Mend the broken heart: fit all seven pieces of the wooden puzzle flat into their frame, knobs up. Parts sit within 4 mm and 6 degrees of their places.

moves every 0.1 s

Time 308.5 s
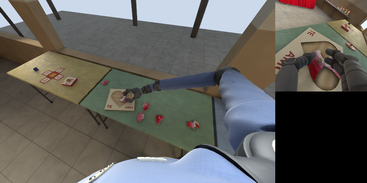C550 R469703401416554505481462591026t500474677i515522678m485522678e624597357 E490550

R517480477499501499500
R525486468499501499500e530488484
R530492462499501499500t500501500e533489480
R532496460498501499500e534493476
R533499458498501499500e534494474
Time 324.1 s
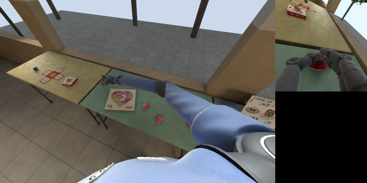C550 R400705466439553558548467581002t500485676i515505676m485515678e545627362 E490550

R499477499i500499500e503489507
R499483499
R499491498
hold
hold
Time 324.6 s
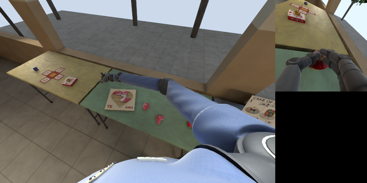C550 R400698466439553558548467581002t500485676i515504676m485515679e547624364 E490550

hold
R504498496500499500500t500505498m500492497
R511498491500498500500
R523498484501495500500t500504499i500501500
R533498478501493499500e544498501
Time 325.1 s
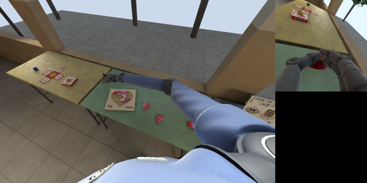C550 R407698461436553556544466583002t500485676i515504676m485515679e555624364 E490550

R541498474501491499500t500503499m500493497e552496500
R543498472501490499500i500501501m500492497e555495497
R545501469500489499500e555495494
R544500469500489500500e553493493
R544499470501489500500e552492491
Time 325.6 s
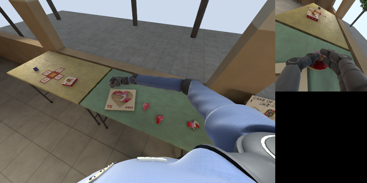C550 R430697446428553545529465589003t500484676i515505677m485514678e584622362 E490550

R545499470501490499500m500493497e550491490
R545500470501490499500e548489489
R545500470501489500500e546488488
R544499471501489500500e545487487
R545499470500489499500
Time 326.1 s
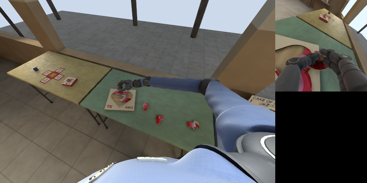C550 R453697430422553533513462592003t500484676i515505677m485514678e610616355 E490550

R544500470500489499500
R543500471501490500500
R539501474501491500500e533487486
R533503478500492500500e526487489
R525507483500493500500
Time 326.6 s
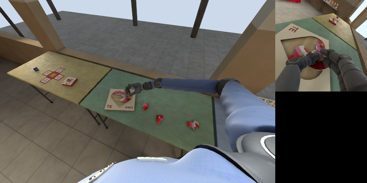C550 R473699417418553521499461592003t500484676i515505677m485514678e629609347 E490550

R518512487500495500500
R509512492500497500500
R504510497
R501507498
R500504499
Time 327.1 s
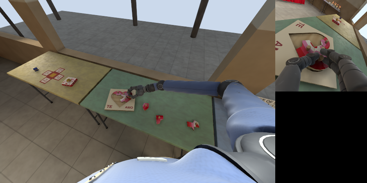C550 R477705414417553518495461592003t500484676i515505677m485514678e632610345 E490550

hold
hold
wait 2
R499502499
R500506500
R500507500
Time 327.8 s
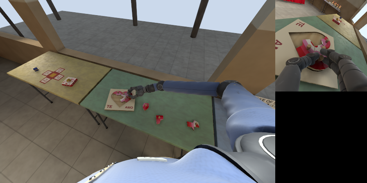C550 R477706414417553518495461592003t500484676i515505677m485514678e631611345 E490550

R499504500
R498502499501500499500
R497500498
R498501498
R499503498
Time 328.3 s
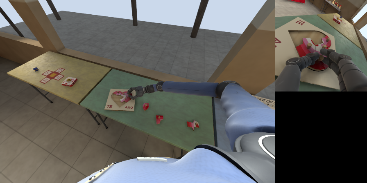C550 R477708414417553518495461592003t500484676i515505677m485514678e630613345 E490550

R500503499
R499502499
R499501499
hold
R500500498
hold
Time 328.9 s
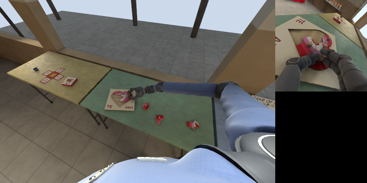C550 R477710414417553518495461592003t500484676i515505677m485514678e630613344 E490550

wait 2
Rt500502500m500496499
Rt500499500m500499500
R499499499t500498500i500502500m500502500
Rt500497500i500503500m500503500
Rt500496500i500505500m500504500
Rt500491501i500513501m500508500
Rt500489501i500513501m500505500
Rt500489501i500511501
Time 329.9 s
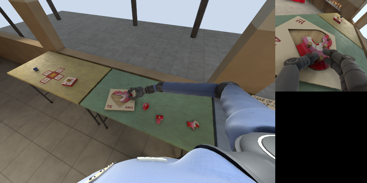C550 R477710414417553518495461592017t500480676i515516677m485522679e630613344 E490550

Rt500489501i500506501
Rt500490502
Rt500490502i500502500
hold
R500500498t500491503i500501500
R500496498e500496503
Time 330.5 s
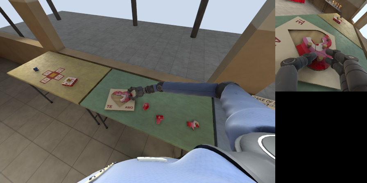C550 R477709415417553518495461592026t500473676i515522678m485522679e630613345 E490550

R500489497500500500500t500492503
R502480497
R509475494500503500500t500503500
R519476488500507500500t500508499
R531483481500511500500t500509498e535491475
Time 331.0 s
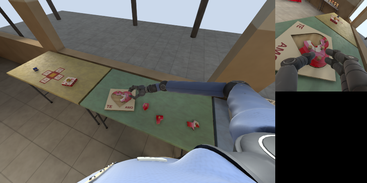C550 R483699411419553524502461592028t500472678i515522678m485522679e637609341 E490550

R540489477500514500500t500506499e540491468
R545496474499516500500e540494462
R546498473499517500500e538495460
R546499473499517500500e536493460
R546500473499517500500e533492461
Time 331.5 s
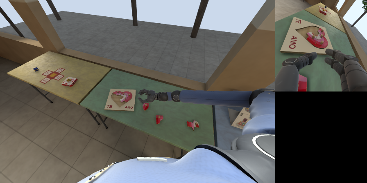C550 R507698398430555546529463588024t500476677i515522678m485522679e657604322 E490550

R546500473500517500500e530492462
R546500473500517500500e528490464
R546500473500517500500
R546499474500517500500
R546500474500517500500
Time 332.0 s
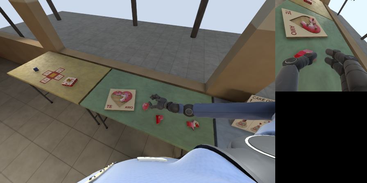C550 R533697385448556565554463576024t500476677i515522678m485522679e671599304 E490550

R546500474499517501500
R545500474499517501500
R545499475500517500500e512490478
R545499475500517500500e510491480
R546499475500518500500e509493481
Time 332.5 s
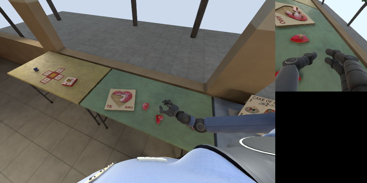C550 R558698372469557576575466556024t500476677i515522678m485522679e679593290 E490550

R546500475500518500500
R545500475500517500500
R546500475500517500500
R545500475500518500500
R545499475501518500500
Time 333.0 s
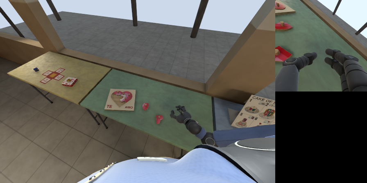C550 R584697359493558581589467531024t500476677i515522678m485522679e683590281 E490550

R546500475501518500500
R546500476500518500500
R545500476500518500500
R544499477500517500500e501498496
R543499478500516499500
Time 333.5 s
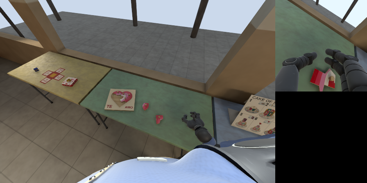C550 R609697347518559579595468502024t500476677i515522678m485522679e685588276 E490550

R538499481500515499500
R530500483500513500500e502501488
R522499488501509500500e501502487
R514499492501506499500e502501490
R507499496500504499500
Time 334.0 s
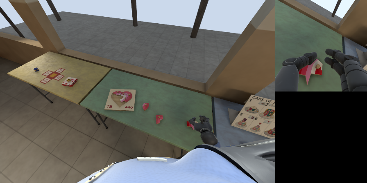C550 R623698340531559575594468486024t500476677i515522678m485522679e686588271 E490550

hold
hold
hold
hold
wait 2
R498498499
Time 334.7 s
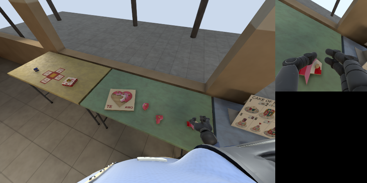C550 R623698340532559574594468485024t500476677i515522678m485522679e685589271 E490550

hold
hold
hold
R500505494
R501514490e500507490
R501520490e499512486
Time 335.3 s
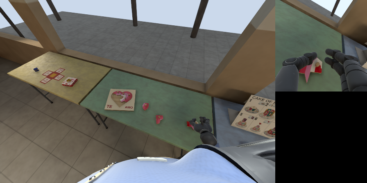C550 R624701338532559574594468485024t500476677i515522678m485522679e685591269 E490550

R500522492e498513487
R500519496501501501500e498510491
R499514498t500505500i500496500m500495500e499507494
R498508499500500500500i500495500m500494500e500503495
R499504499t500506500i500495500m500494500e501499495
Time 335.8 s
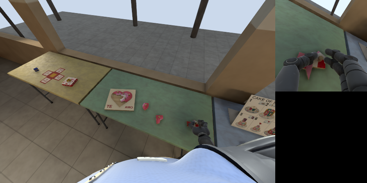C550 R624710337532558575594469484018t500479677i515520678m485519679e684598264 E490550

Rt500506500i500495500m500494500
Rt500505500i500495500m500494500
Rt500506500i500495500m500494500
Rt500500499i500495500m500499499
Ri500495500
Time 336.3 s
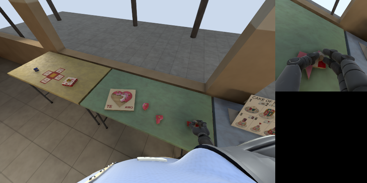C550 R624711337532559574594469484008t500484678i515513678m485515680e684598263 E490550

Ri500495500
Ri500495500
Rt500504499i500499499m500496499
Rt500508498i500498498m500493498
Rt500510496i500497497m500491497
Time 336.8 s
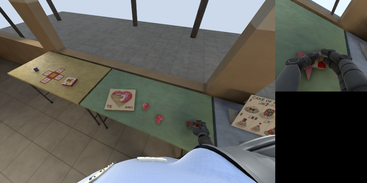C550 R624711337532559574594469484005t500484676i515508677m485515679e684598263 E490550

R499496498t500509497
R499491498m500490497e503492498
R499484499t500507498e505488494
R499478499t500506498i500499500m500490496e506484494
R498475498m500489496e506483494
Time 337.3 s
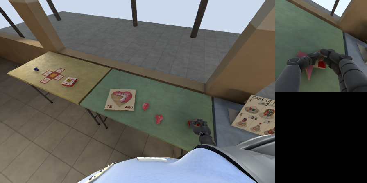C550 R624705337532559574594469485002t500486676i515505675m485516679e685595261 E490550

R498475499e506483495
R499481499e505486496
R499487499e503490497
R499493499
hold
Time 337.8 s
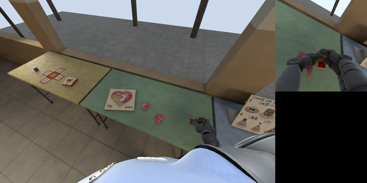C550 R624697337532559574594469485001t500486676i515505675m485515679e687590259 E490550

hold
hold
R493498501500499500500t500505498m500491497e499501497
R485498504500498500500t500504498i500501501e498508491
R472498509500496499500m500492497e496521481
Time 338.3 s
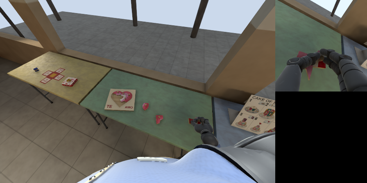C550 R621697338531559575594469486002t500486676i515505675m485516679e686593257 E490550

R461498514500494499500t500504499i500502501e491533472
R454499517500493500500t500504499e485542466
R451498519501492500500e482543474
R449498519501492500500e481540489
R448498520501491500500t500504498
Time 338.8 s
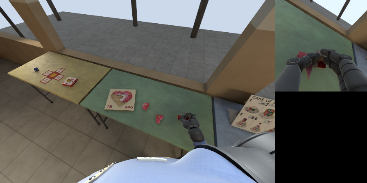C550 R598697348523559578595467497003t500485677i515507676m485515679e676618243 E490550

R448499521500491500500
R448499520500491500500
R447498520501491500500
R447498520501491500500e476532513
R448498520500491500500e477528516
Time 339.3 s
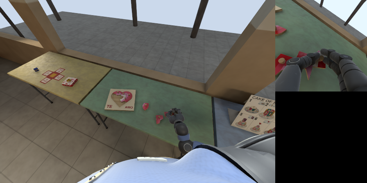C550 R571697359511558581594466511003t500485676i515507676m485515679e661641244 E490550

R448498520500492500500e477526518
R448498519500492500500e476524520
R448498519500491500500e477522521
R449498519500491500500e478520522
R449497520501491500500e478518524
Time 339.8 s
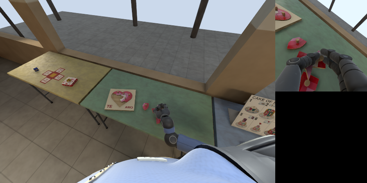C550 R544697370500559581591466525003t500485676i515507676m485515679e645658253 E490550

R449497520501491500500e478515525
R449498519500491500500e478513526
R449498519500492500500e478511527
R449498519500492500500e478510528
R449499519500491500500e479508527
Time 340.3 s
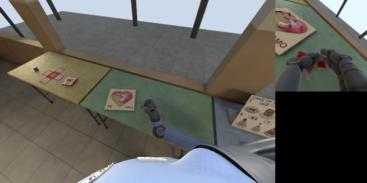C550 R518697381489558581586465537003t500485676i515507676m485515679e629668266 E490550

R449498519500491500500e479507527
R449498519500491500500e478506527
R449498519500491500500e478506526
R450498519500492500500e477506524
R450498519500492500500e474506523
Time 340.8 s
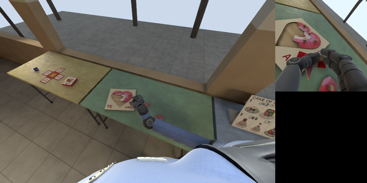C550 R491697392478558578579464549003t500485676i515507676m485515679e613674280 E490550

R450498519500491500500e473506521
R449499519500491500500e471506519
R450499519500491500500e469506518
R451499519500492501500e468505517
R456500516500493501500e470505515
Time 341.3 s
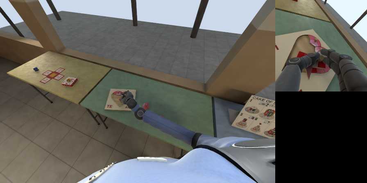C550 R464697403467558575571463560003t500485676i515507676m485515679e596677292 E490550

R462503514500493500500e473504511
R472508511500494500500e480503507
R481512507e486502503
R490514503500498500500e493502500
R495511500e497502498
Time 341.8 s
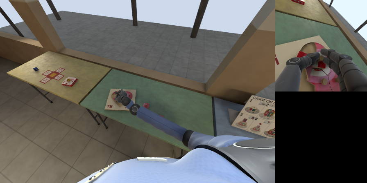C550 R451702409462558572566463565003t500485676i515507676m485515679e586678296 E490550

R498508499e500501498
R499504499
hold
Rt500503499m500492497
hold
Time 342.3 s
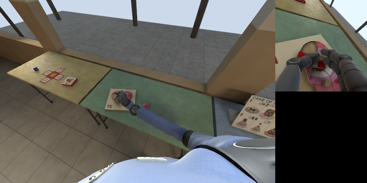C550 R450705409461558572566463566003t500485676i515507676m485515679e586679295 E490550

hold
hold
hold
R500499498
hold
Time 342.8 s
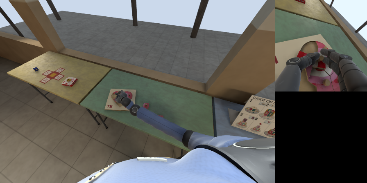C550 R451705409461558572566463566004t500485676i515507676m485515679e586679295 E490550

hold
R499499499
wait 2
R499500500499499501500
R499501500499499502500
R499502500
R499502499
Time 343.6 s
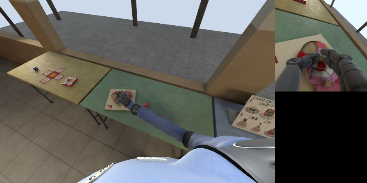C550 R450706409460558571566465566004t500485676i515507676m485515679e586679294 E490550

R499502499
R499503499
R500502500
R501501500
R501501500
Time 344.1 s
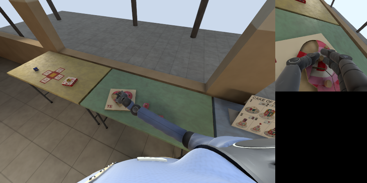C550 R451707409460558571566465566004t500485676i515507676m485515679e586679294 E490550

R500503499
R499503499
R499502499
R499501499
hold
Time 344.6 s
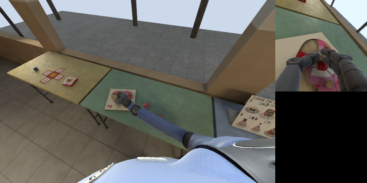C550 R451709410460558571566465566004t500485676i515507676m485515679e586679293 E490550

R500500499
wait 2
Rt500502499m500496498
Rt500499500m500499500
Rt500498500i500502500m500502500
Rt500497500i500503500m500503500
Rt500496500i500505500m500504500
Rt500492500i500512501m500507500
Rt500491500i500512501
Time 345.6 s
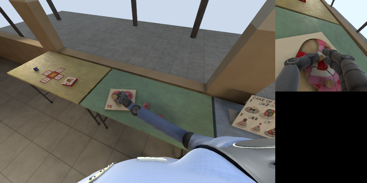C550 R451709410460558571566465566015t500480676i515514677m485521679e586679293 E490550

Rt500490500i500510501m500504499
hold
Rt500492502i500503501
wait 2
R498498499
R498495499t500494502m500499500
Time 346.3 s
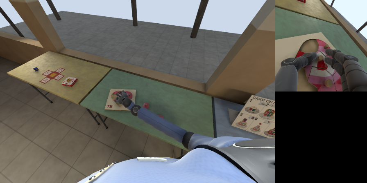C550 R451709410459558571566465566026t500474676i515522678m485523678e586679293 E490550

R500488498t500495502e502498503
R503479497500501500500t500499501e505497504
R510476492500503500500t500505500e509498500
R520479486500506500500t500506499e514499494
R530485480500508500500t500505499e522498489
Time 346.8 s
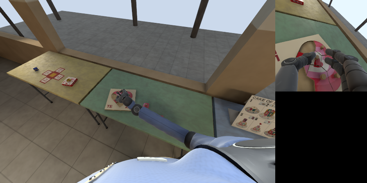C550 R456700407463558572569465564027t500473677i515522678m485522678e590678293 E490550

R539491475500510500500e527496487
R544496472499512500500e528495487
R546499472499513500500t500501500e525496487
R546500472500513500500e520497487
R546501471500513500500e515499485
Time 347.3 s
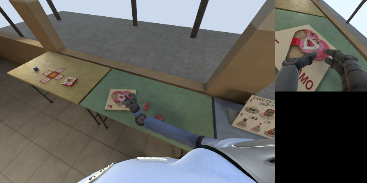C550 R479697393476559577580467549024t500476677i515522678m485522678e603676285 E490550

R547500471500513499500e510502482
R546500471500514499500e504505477
R547501472500514499500e500507473
R547501472500514499500e499508469
R546500472499514499500e498509468
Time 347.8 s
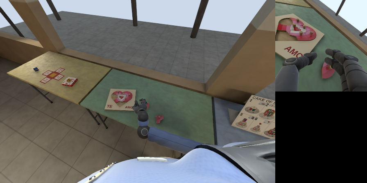C550 R504698378493559580590468531024t500476677i515522678m485522678e609678273 E490550

R544499473500513499500e498507465
R543500475500513499500e493510452
R543501475500513499500e487512437
R542500474500513500500e483511429
R542500473500513500500e478508424
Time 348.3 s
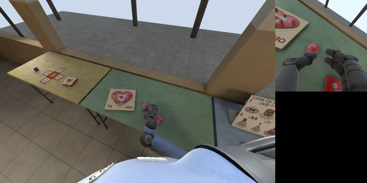C550 R527698365510560579594469512024t500476677i515522678m485522678e606682246 E490550

R541500475500512499500e473506422
R536500478500510499500e471502429
R528500483501508499500e472500442
R518500488501506499500e478499460
R511499493501504499500e486498476
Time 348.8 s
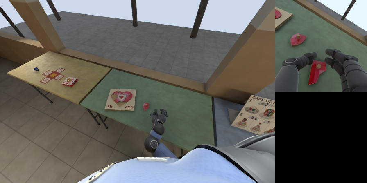C550 R544698356521561576595469498024t500476677i515522678m485522678e593683215 E490550

R505499497e494498489
hold
hold
R499500499
R500506496500501500500e497498487
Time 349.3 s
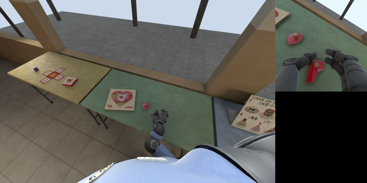C550 R546698355523560576595469496024t500476677i515522678m485522678e591683212 E490550

R501513493e493496476
R500519493e501494480
R499522494e512494491
R500519497
R500514499t500505500i500495500m500497500
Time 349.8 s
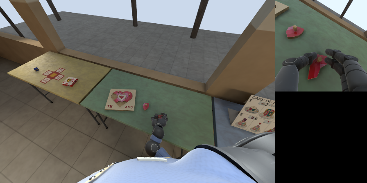C550 R546708353524560576595469495024t500476677i515522678m485522678e592680205 E490550

R499508500m500496500
R499504499t500505500i500494500
R499501499t500505500i500494500m500496501
Rt500505500i500494500m500496500
Rt500505500i500494500m500495500
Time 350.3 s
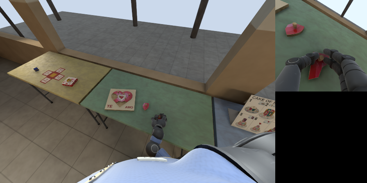C550 R546711353524560576595469495010t500483677i515515678m485517678e593680204 E490550

Rt500505500i500494500m500494500
Rt500500499i500494500m500499500
Rt500503499i500499499m500498499
Rt500506497i500498498m500495497
Rt500510496i500496497m500492497
